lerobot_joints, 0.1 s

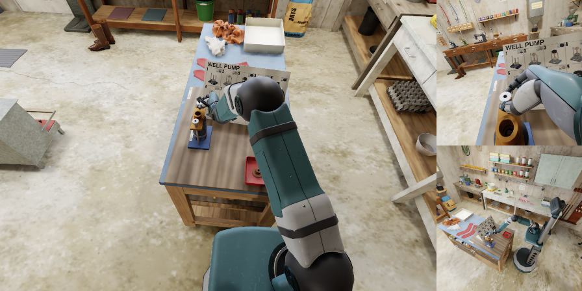R joints -24 60 87 -27 64, 718 334 211, 29 72 -63, 93 -37 0, 14, tips 13 27 124, 15 66 125, 6 45 63. Torso joints 806. Base. Head 6 56. Camera 11 180 925, 56 6 -83, 10 -100 0
{"j1.pos": -24.1, "j2.pos": 59.7, "j3.pos": 87.4, "j4.pos": -27.0, "j5.pos": 64.1, "grip.pos": 14, "thumb_x.pos": 13.4, "thumb_y.pos": 26.8, "thumb_z.pos": 124.3, "index_x.pos": 15.4, "index_y.pos": 66.0, "index_z.pos": 125.3, "middle_x.pos": 6.5, "middle_y.pos": 45.4, "middle_z.pos": 62.7, "t1.pos": 805.8, "forward.pos": 0.0, "left.pos": 0.0, "turn_left.pos": 0.0, "pan.pos": 5.7, "tilt.pos": 56.1}

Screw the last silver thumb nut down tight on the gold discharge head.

{"j1.pos": -24.0, "j2.pos": 58.8, "j3.pos": 88.0, "j4.pos": -26.6, "j5.pos": 64.1, "grip.pos": 31, "thumb_x.pos": 14.4, "thumb_y.pos": 9.8, "thumb_z.pos": 124.3, "index_x.pos": 15.4, "index_y.pos": 84.0, "index_z.pos": 125.3, "middle_x.pos": 6.5, "middle_y.pos": 44.4, "middle_z.pos": 67.7, "t1.pos": 805.8, "forward.pos": 0.0, "left.pos": 0.0, "turn_left.pos": 0.0, "pan.pos": 5.7, "tilt.pos": 56.0}
